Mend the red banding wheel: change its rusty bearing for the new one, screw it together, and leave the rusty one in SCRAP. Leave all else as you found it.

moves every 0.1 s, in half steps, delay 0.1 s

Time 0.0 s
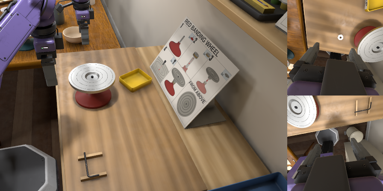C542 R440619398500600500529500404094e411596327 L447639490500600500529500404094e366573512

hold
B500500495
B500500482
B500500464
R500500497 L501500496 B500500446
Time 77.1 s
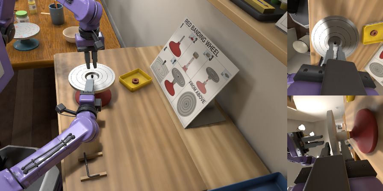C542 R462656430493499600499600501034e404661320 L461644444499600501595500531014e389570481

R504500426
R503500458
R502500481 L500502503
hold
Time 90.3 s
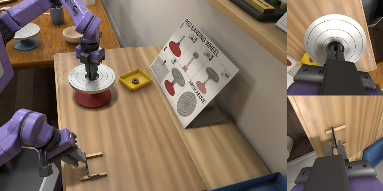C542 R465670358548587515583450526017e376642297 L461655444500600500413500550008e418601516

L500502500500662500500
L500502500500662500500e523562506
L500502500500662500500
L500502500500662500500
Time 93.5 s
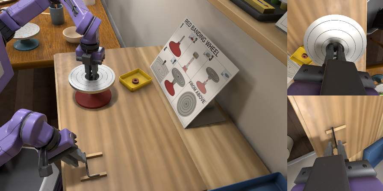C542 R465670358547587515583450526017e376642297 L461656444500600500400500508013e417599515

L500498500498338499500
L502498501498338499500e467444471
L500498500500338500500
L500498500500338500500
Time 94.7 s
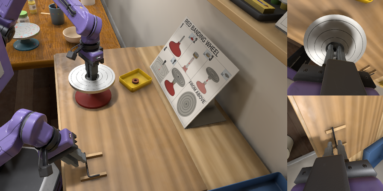C542 R465670358548587515583450526017e376642297 L461656444500600500576500435013e400576495

L500498500500338500500e460476426
L500498500500346500500
L502498501500384500500
hold
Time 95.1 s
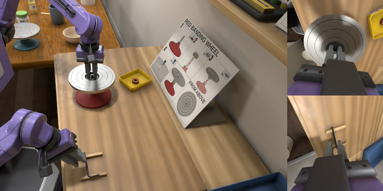C542 R465670358548587515583450526017e376642297 L461655444500600500599500512013e394572485

L502500501
hold
hold
hold
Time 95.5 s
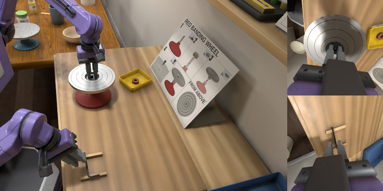C542 R465670358548587515583450526017e376642297 L461656444500600499595500532013e392571480

L498500499500500500487
hold
hold
hold
L500500500500508500500
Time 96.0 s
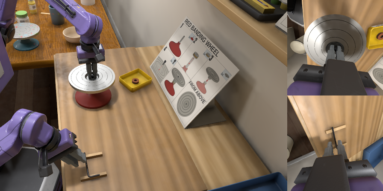C542 R465670358548587515583450526017e376642297 L461656444500600499595500532009e392571480

L500500500500546500500
L500500500500592500500e522508549
L500500500500630500500
L500500500500650500500
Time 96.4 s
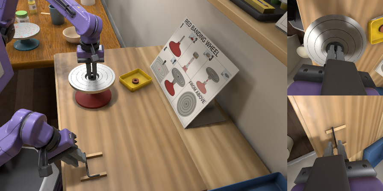C542 R464670358548587515583450526017e376642297 L461656444500600500600500508009e393571482

L500500500500658500500e541526577
L500500500498660499500
L500500500498662499500
L500500500498662499500e543544571
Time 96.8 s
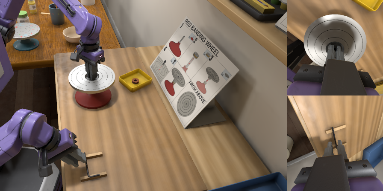C542 R465670358548587515583450526017e376642297 L461656444500600500581500441009e399574493

L500500500500662500500
L500500500500662500500e545552562
L500500500500662500500
L500500500500662500500e542556552
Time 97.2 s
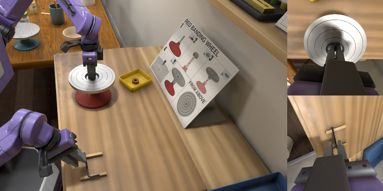C542 R465670358548587515583450526017e376642297 L461656444500600500500500400008e405581503

L501500498500662500500
L501500498500660500500
L501500498500660500500e535560536
L501500498500660500500
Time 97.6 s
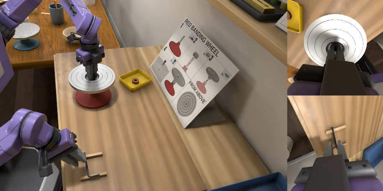C542 R465670358548587515583450526017e376642297 L461656444500600500426500433008e411589510

L501500498500662500500
L500500497500662500500e531560525
L500500497500662500500
L500500497500662500500e529562518
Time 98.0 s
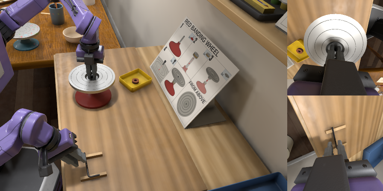C542 R465670358548587515583450526017e376642297 L461656444500600500400500510008e416597514

L498500499499662502500
L498500499500662500500e526562513
L498500499500662500500
L498500499500662500500
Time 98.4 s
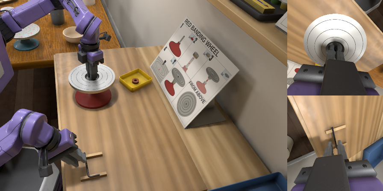C542 R465670358548587515583450526017e376642297 L461656444500600500441500581008e420606517

L498500499500662500500e522560502
L498500499500662500500
L498500499500662500500
L498500499500662500500e519562495
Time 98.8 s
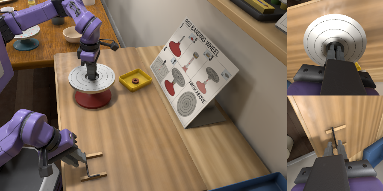C542 R465671358547587515583450526017e376642297 L461656444500600500520500598008e423615517

L498500499500662500500
L498500499500662500500
L498500499500662500500e516564487
L500502500500654500510
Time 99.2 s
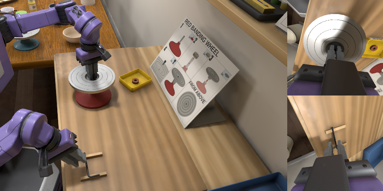C542 R465670358548587515583450526017e376642297 L461656444500600500586500551008e426623516

L500500500500616500505
L500502500499570502500
hold
L500502500500504500500
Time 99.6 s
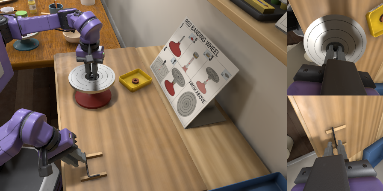C542 R464670358548587515583450526017e376642297 L461656444500600500600500496013e427631515

L500500500500456500500
L499500502500408500500e494466508
L499498502500368500500
L500498500500348500500e486446514
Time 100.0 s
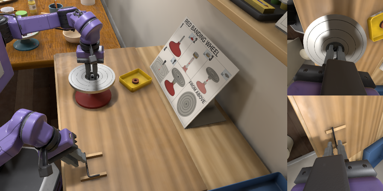C542 R465670358548587515583450526017e376642297 L461656444500600500599500516013e427629515

L500498500500342500500
L500500500500340500500e484446510
L500500500500338500500
L500500500498338499500
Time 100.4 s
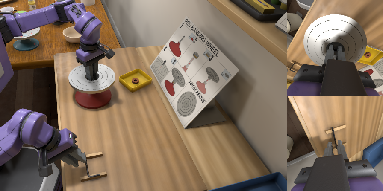C542 R465670358548587515583450526017e376642297 L461656444500600500556500583013e425621517

L500498500498338499500e480442502
L500498500498338499500
L500498500499338502500e480446496
L500500500499338502500
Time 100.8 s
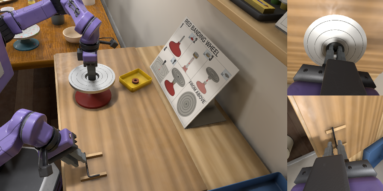C542 R465670358548587515583450526017e376642297 L461656444500600500476500597013e422612517

L500500500499338502500e478444490
L500500500500338500500
L502498501500338500500e476444485
L502498501500338500500
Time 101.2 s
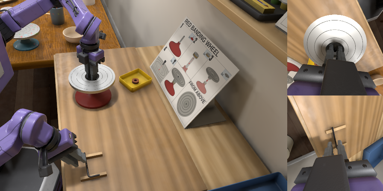C542 R464670358548587515583450526017e376642297 L461656444500600499417500556014e419604516

L500498500500338500500e472446480
L499500502500338500500
L499500502500338500500
L500498500499338502500e467444468
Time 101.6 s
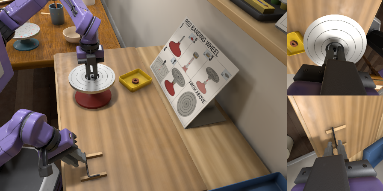C542 R464670358548587515583450526017e376642297 L461656444500600500406500467013e415595513

L500498500499338502500
L500498500499338502500e466448462
L502498501500338500500
L500498500500338500500e462450451
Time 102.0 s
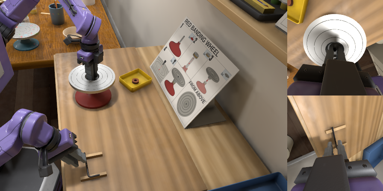C542 R465670358548587515583450526017e376642297 L461656444500600499462499408013e409586508

L500500500500338500500
L500500500500338500500e458456443
L502500501500338500500
L502498501500338500500e458462435
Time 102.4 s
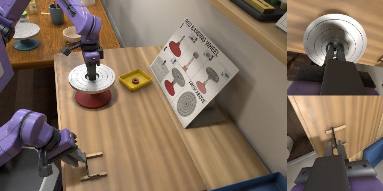C542 R464670358548587515583450526017e376642297 L461656444500600500543500410013e403579500

L502498501500338500500
L500498500500338500500
L500498500500338500500e460476426
L500498500500346500500
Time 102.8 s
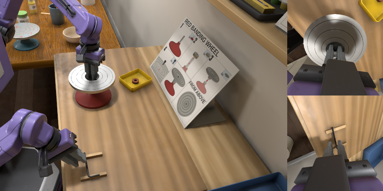C542 R465670358548587515583450526017e376642297 L461656444500600500596500472013e397573490

L502500501500384500500
hold
hold
L500500500
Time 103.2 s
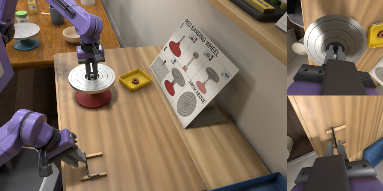C542 R465670358548587515583450526017e376642297 L461656444500600500595500530013e392571481

hold
hold
L500500500500500500487
hold
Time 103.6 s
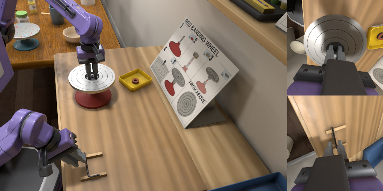C542 R465670358548587515583450526017e376642297 L461656444500600500595500532011e392571480

hold
hold
L500500500500508500500
L499500502500546500500
L499500502500592500500e521508548
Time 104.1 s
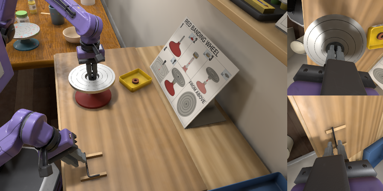C542 R465670358548587515583450526017e376642297 L461656444500600500595500532009e392571480

L500500500500630500500
L500500500500650500500e538520577
L500500500498658499500
L500500500498660499500
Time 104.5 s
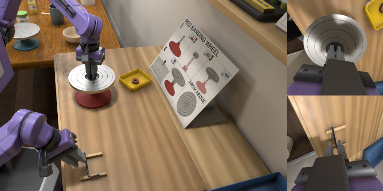C542 R465670358548587515583450526017e376642297 L461656444500600500598500479008e396573487

L500500500498662499500e543538574
L500500500500662500500
L500500500500662500500
L500500500500662500500e543550561
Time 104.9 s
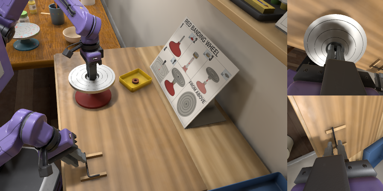C542 R465670358548587515583450526017e376642297 L461656444500600500541500409008e402577498

L500500500500662500500
L500500500499662502500e543558555
L501500498499662502500
L501500498499662502500e538560541
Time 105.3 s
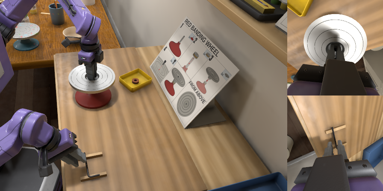C542 R465670358548587515583450526017e376642297 L461656444500600500459500409008e408585507

L501500498500660500500
L501500498498660499500e533560532
L501500498498660499500
L500500497500662500500e531562525
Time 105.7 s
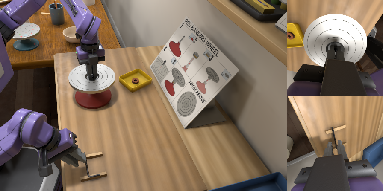C542 R465670358548587515583450526017e376642297 L461656444500600500405500469008e413593512

L500500497500662500500
L500500497500662500500
L500500497500662500500e527560514
L498500499500662500500
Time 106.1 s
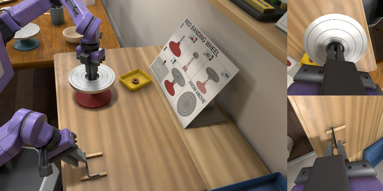C542 R465670358548587515583450526017e376642297 L461656444500600500413500549008e418602516

L498500499500662500500
L498500499500662500500e523562506
L498500499500662500500
L498500499500662500500
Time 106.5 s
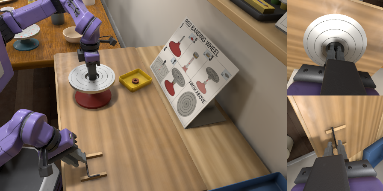C542 R465670358548587515583450526017e376642297 L461656444500600500478500598008e421610517

L498500499500662500500e520562498
L498500499500662500500
L498500499500662500500
L498500499500662500500e516562490
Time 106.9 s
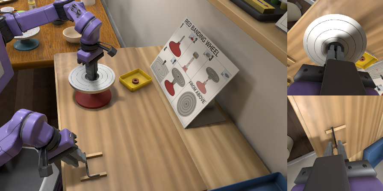C542 R465670358547587515583450526017e376642297 L461656444500600500558500581008e424619517

L498500499500662500500
L500500500500656500510
L500500500500616500505
L500502500500570500500
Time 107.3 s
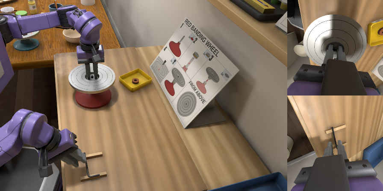C542 R465670358548587515583450526017e376642297 L461656444501600500599499513018e427628515

hold
L500502500499502502500
L497500500499456502500e499488502
L498500499499408502500
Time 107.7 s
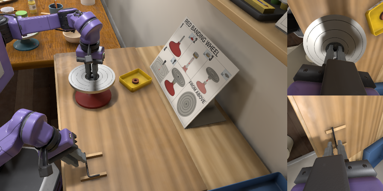C542 R465670358548587515583450526017e376642297 L461656444500600500600500493013e427631515

L500500500500370500500
L500500500500350500500e487448513
L500500500500342500500
L500500500500338500500
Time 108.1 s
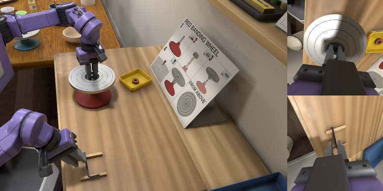C542 R464670358548587515583450526017e376642297 L461656444500600500585500552013e426625516

L500500500500338500500e483442505
R500500500 L500500500500338500500
L500500500500338500500e482450503
L500500500500338500500
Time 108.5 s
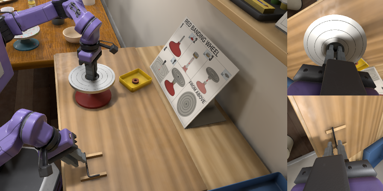C542 R464670358548587515583450526017e376642297 L461656444500600500528500596013e424616517

L500500500500338500500
L500500500500338500500e477442494
L500500500500338500500
L500500500500338500500e475446490
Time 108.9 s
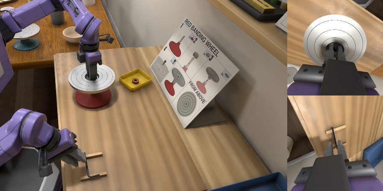C542 R464670358548587515583450526017e376642297 L461656444500600500439500579014e420608517

L500500500500338500500
L500500500500338500500e474446484
L500500500500338500500
L500498500500336500500e471444479
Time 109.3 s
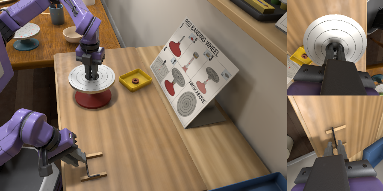C542 R464670358548587515583450526017e376642297 L461656444500600500400500508014e417599515

L500498500500338500500
L500498500500338500500
L500500500500338500500e465444464
L502498501500338500500
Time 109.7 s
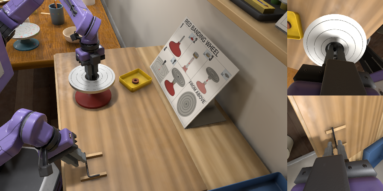C542 R465670358548587515583450526017e376642297 L461656444500600500427500431013e412591511

L500498500498338499500e463450457
L502498501498338499500
L500500500500338500500e460452447
L500498500500338500500
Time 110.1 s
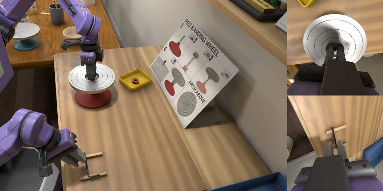C542 R465670358548587515583450526017e376642297 L461656444500600500502500400013e406583505

L500498500500338500500e461458437
L500498500500338500500
L502498501500338500500
L502498501500346500500e460472432
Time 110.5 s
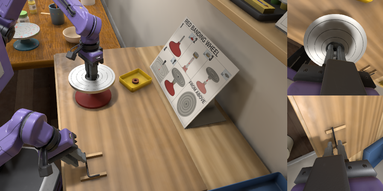C542 R465670358548587515583450526017e376642297 L461656444500600500576500435013e400576496

L502498501500384500500
L500498500500430500500
L500500500
hold
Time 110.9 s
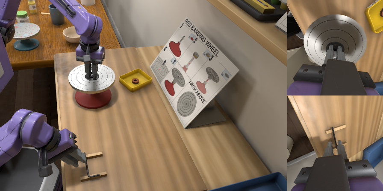C542 R464670358548587515583450526017e376642297 L461656444500600500599500488013e395572487

hold
hold
L500500500500500500487
hold
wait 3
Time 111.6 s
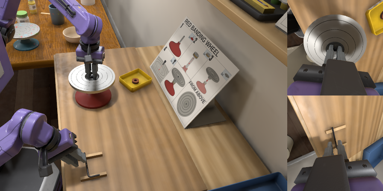C542 R465670358548587515583450526017e376642297 L461656444500600500600500491013e395572486

hold
L500500500500508500500
L500500500500546500500
L500500500500592500500e523514544
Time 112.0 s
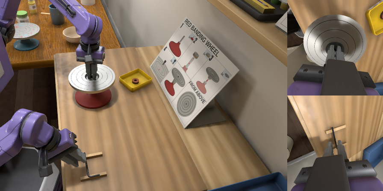C542 R465670358548587515583450526017e376642297 L461656444500600500600500491009e395572486

L500500500498632499500
L500500500498650499500e539530573
L500500500498658499500
L500500500500660500500e544542569
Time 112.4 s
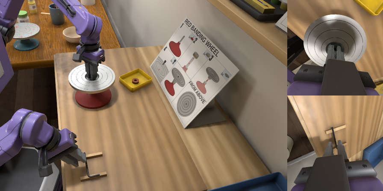C542 R465670358548587515583450526017e376642297 L461656444500600500581500441009e399575493

L500500500500662500500
L500500500500662500500
L500500500498662499500e542554557
L500500500498662499500
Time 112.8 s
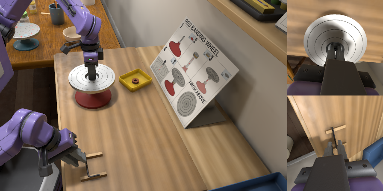C542 R465670358548587515583450526017e376642297 L461656444500600500510500401009e405581503

L501500498500662500500e539560547
L501500498500662500500
L501500498500660500500e536560535
R500502500500500500496 L501500498499660502500
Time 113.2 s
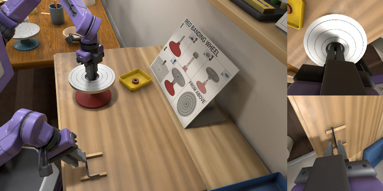C542 R465670358548587515583450526017e376642297 L461656444500600500433500426009e411589510

R507512501 L501500498500662500500e533562529
R513524503 L501500498500662500500
R520538504500498500500 L501500498500662500500
R525544505 L500500497500662500500e527560517
